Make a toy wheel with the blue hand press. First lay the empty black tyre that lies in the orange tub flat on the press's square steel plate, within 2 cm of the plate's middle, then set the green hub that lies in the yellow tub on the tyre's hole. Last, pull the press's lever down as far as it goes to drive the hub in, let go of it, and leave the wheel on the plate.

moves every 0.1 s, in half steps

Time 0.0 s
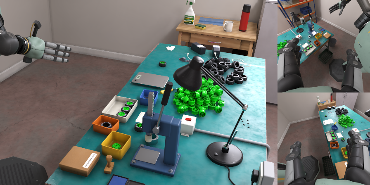C529 R421621551539540583589508455126t500425645i523574647m500574647r477574647e326628503 L393589691536549421408506462126t500576645i523426647m500426647r477426647e286569765

R498498500 L496498501
Ri500503499r500503499
Ri500511495r500511495
Ri500520489r500520489
Ri500519489r500519489 L498500500
R496498501i500516489r500516489
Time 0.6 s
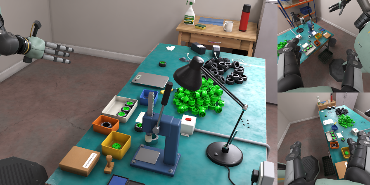C529 R421621551538540583589508455126t500425645i523594636m500574647r477594636e326628503 L393589691536549421408506462126t500576645i523426647m500426647r477426647e286569765

Ri500511491r500511491
Ri500507494r500507494
hold
hold
R498500500
R505506503495498497500
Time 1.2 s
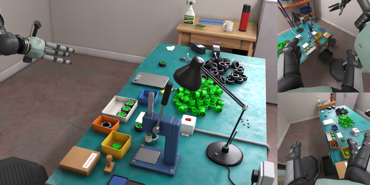C529 R421621551538540583589508455126t500424645i523602629m500574647r477602629e326628503 L393589691536549421408506462126t500576645i523426647m500426647r477426647e286569765

R517514507489496492500
R529522514482492487500e529488489
R539532518475490482500e537490490
R550544522466486477500e549486488
R555554527459480474500e559476486
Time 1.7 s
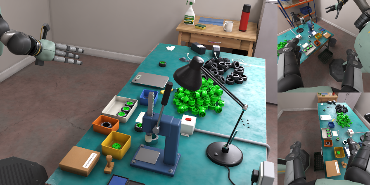C529 R431630555538551577592487464126t500424645i523602629m500574647r477602629e334625500 L393589691536549421408506462126t500576645i523426647m500426647r477426647e286569765

R560562533455474471500e565472489
R563570536448470468500e574472492
R561578539444464465500e584480494
R562584543439456461500e591478499
R558586545439450461500e594478505
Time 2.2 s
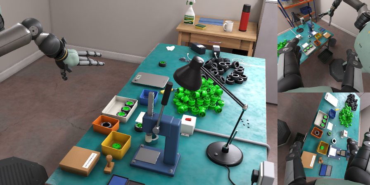C529 R448651564534574558587452510126t500424645i523602629m500574647r477602629e356618498 L393590691536549421408506462126t500576645i523426647m500426647r477426647e286570765

R553588550437442462500e600478514
R547588551435438462500e601482522
R541586550435434462500e600486526
R533582551435432464500e599490532
R525576553438432466500e591494538
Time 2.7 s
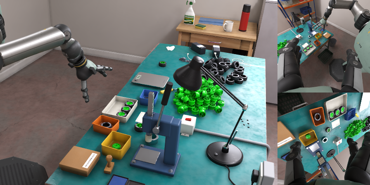C529 R461675577536589530540457581126t500424645i523602629m500574647r477602629e383613505 L393589691536550421408506462126t500576645i523426647m500426647r477426647e286570765

R517570552442432469500
R512562551447434472500
R508554547449438476500
R501544544456444479500
R499538543460448480500e555504542
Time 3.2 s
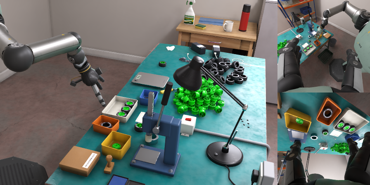C529 R465692590545589511476500597126t500424645i523602629m500574647r477602629e403615516 L393589691536549421408506462126t500576645i523426647m500426647r477426647e286570765

R496530535467456483500
R497522529473466486500
R493518521480474491500
R496508515487482494500
R497504507493492497500
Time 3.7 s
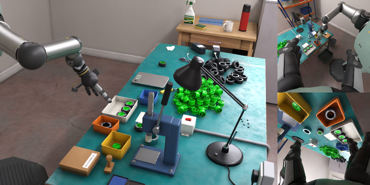C529 R465698597552585506450525583126t500424645i523602629m500574647r477602629e411616523 L393589691536549421408506462126t500576645i523426647m500426647r477426647e286570765

hold
hold
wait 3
R496496499
hold
hold
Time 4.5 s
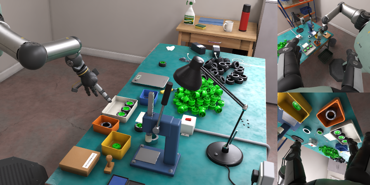C529 R465698597553585505449526582126t500424645i523602629m500574647r477602629e411616523 L393589691536549421408506462126t500576645i523426647m500426647r477426647e286570765

hold
R498502500 L496502501
R498512500e502514502 L496512501e502514500
R498522500e502526502 L498524498e502526500
R498524500e502528502 L498524498e504528499
R498512500e501518504 L498512500
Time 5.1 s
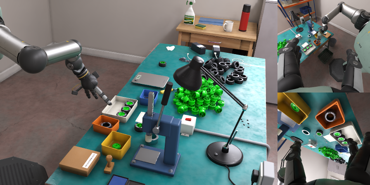C529 R465703597553585505449526582126t500424645i523602629m500574647r477602629e411621523 L393594691536549421408506462126t500576645i523426647m500426647r477426647e286574765

Re502504502
hold
hold
hold
R500504500500500502500t500501500
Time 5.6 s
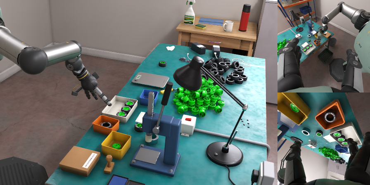C529 R465703597553585505449526582126t500424645i523602629m500574647r477602629e411621523 L393594691536549421408506462126t500576645i523426647m500426647r477426647e286575765

R500508500499500506500t500504500m500496500
R502514500498500511500t500507500m500493500
R504520501498500514500t500509500m500490500
R504526501499500518500t500510500m500490500
R504528501499500518500t500509500m500490500
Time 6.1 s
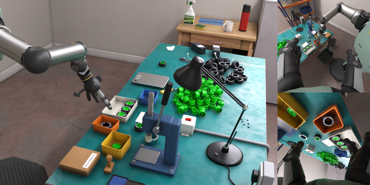C529 R465707597544590504447522582114t500433645i523602629m500564647r477602629e414622527 L393594691536549421408506462126t500576645i523426647m500426647r477426647e286575765

R504528501499500518500t500508499m500490499
R504528501497500521500t500506499m500489499
R506526501497500521500t500506500m500489500
R504526501499500518500t500507500m500489500
R504528501499500518500t500508500m500494500
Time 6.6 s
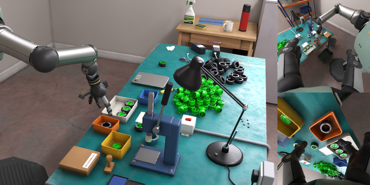C529 R467717598525597503443512581084t500444645i523602629m500546646r477602629e419623533 L393594691536549421408506462126t500576645i523426647m500426647r477426647e286575765

R504528501497500519500t500509500m500495500
R504528501497500519500t500509500m500496500
R506528501497500521500t500509500m500496500
R506526501499500518500t500501500m500494500
R504524501499500516500t500511499i500497503m500476496r500497503
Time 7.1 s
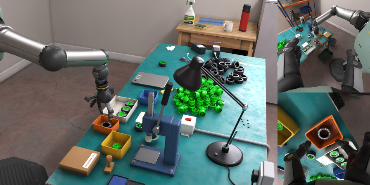C529 R469725598507600501442503581067t500455645i523602629m500539646r477602629e425626541 L393594691536549421408506462126t500576645i523426647m500426647r477426647e286575765

R502516500498500512500t500499499i500501500m500500501r500501500
R500510500499500506500t500501500m500507501
R500504500500500502500t500503500m500509501
Rt500502500m500505500
hold
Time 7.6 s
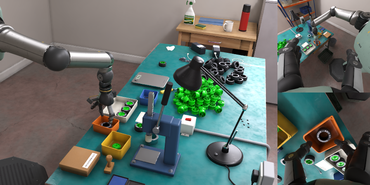C529 R469728598500600500442500581062t500459645i523601630m500538647r477601630e427627545 L393594691536549421408506462126t500576645i523426647m500426647r477426647e286575765

hold
R496506501
R496516499
R498530498
R498538498
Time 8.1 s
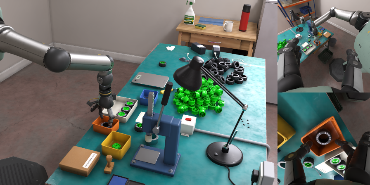C529 R469733598500600500442500581063t500459645i523601630m500539647r477601630e427629546 L393594691536549421408506462126t500576645i523426647m500426647r477426647e286575765

R498536498
R498532498
R498522500
R496514499
hold
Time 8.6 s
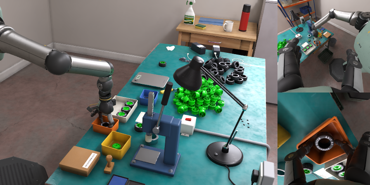C529 R469740598500600500442500581062t500459645i523601630m500539647r477601630e427633548 L393594691536549421408506462126t500576645i523426647m500426647r477426647e286575765

hold
Rt500499500
hold
Rt500501500m500498500
Rt500505500m500495500
hold
Rt500505500m500495500
Rt500505500m500495500
Rt500502500i500501499m500496499r500501499
Rt500504499i500498502m500492498r500498502
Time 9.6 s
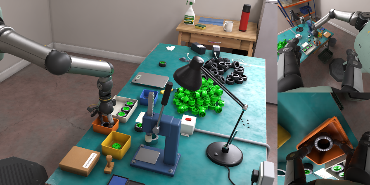C529 R469740598500600500442500581054t500463645i523601631m500535647r477601631e427633547 L393594691536549421408506462126t500576645i523426647m500426647r477426647e286575765

Ri500495504r500495504
Rt500506499i500494504m500492499r500494504
Ri500495504r500495504
Ri500494505r500494505
Ri500493504r500493504
Ri500497502r500497502
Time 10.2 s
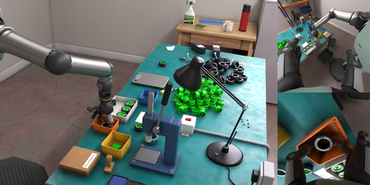C529 R469740598500600500442500581053t500464645i523591639m500534647r477591639e427633547 L393594691536549421408506462126t500576645i523426647m500426647r477426647e286575765

Ri500499501r500499501
R498488500i500496502r500496502
R498476500i500498501r500498501
R500458500e501480496
R500442498500502500500i500498501r500498501e498470490
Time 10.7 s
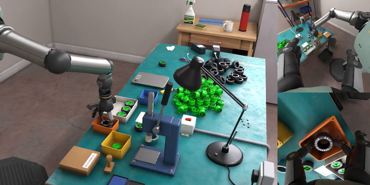C529 R469735598500600500442500581053t500464645i523588640m500534647r477588640e427630546 L393594691536549421408506462126t500576645i523426647m500426647r477426647e286575765

R502434489499506496500
R509434478501512492500
R517444467502518488500
R523456456503524483500
R530474446503528481500
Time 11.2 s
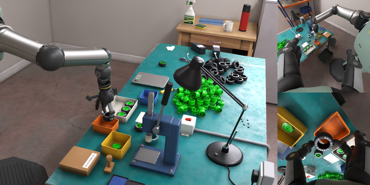C529 R473720591510599501453504588053t500464645i523585642m500534647r477585642e422624537 L393594691536549421408506462126t500576645i523426647m500426647r477426647e286575765

R533486444503530481500
R535494442503530481500
R535498440503530479500
R534500438503528479500
R533498440503528479500
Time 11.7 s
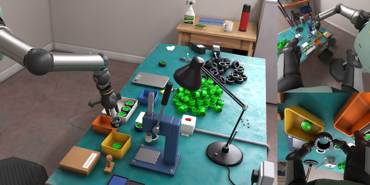C529 R483718575528596498481507598053t500464645i523585642m500534647r477585642e414624527 L393594691536549421408506462126t500576645i523426647m500426647r477426647e286575765

R534498438502530477500
R535498440503530479500
R535498442503528479500
R535498442503528479500
R535502444503528479500
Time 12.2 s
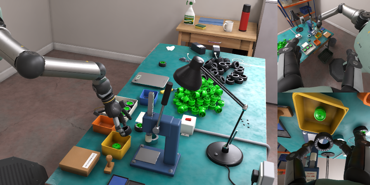C529 R494718558544589491510506599053t500464645i523585642m500534647r477585642e408625521 L393594691536549421408506462126t500576645i523426647m500426647r477426647e286575765

R538506449503526481500
R541514463502520486500e511502508
R546520472502514488500
R547522480500512490500
R542526485501510494500
